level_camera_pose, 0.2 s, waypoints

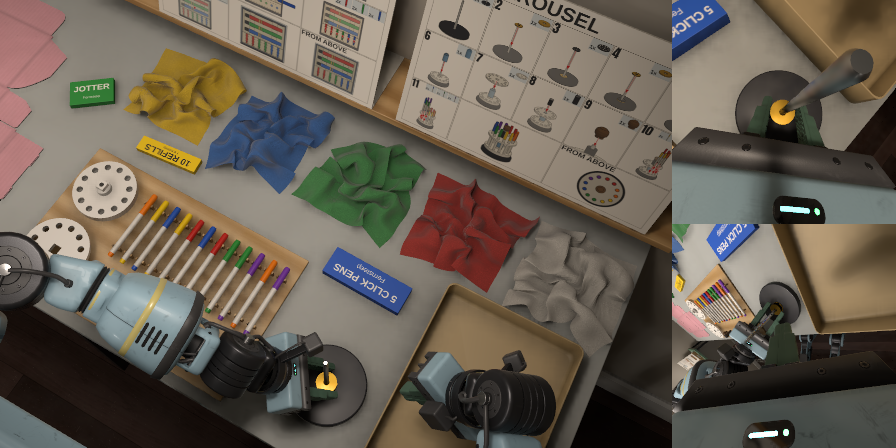R 105 993 197, -46 86 23, 61 50 -62, 0. L -14 1123 239, 61 79 6, 10 0 -100, 34. Base. Camera 1163, 0 91 42, 100 0 0
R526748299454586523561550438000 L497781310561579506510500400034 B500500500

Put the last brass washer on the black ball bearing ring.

L496781309561579506510500400049
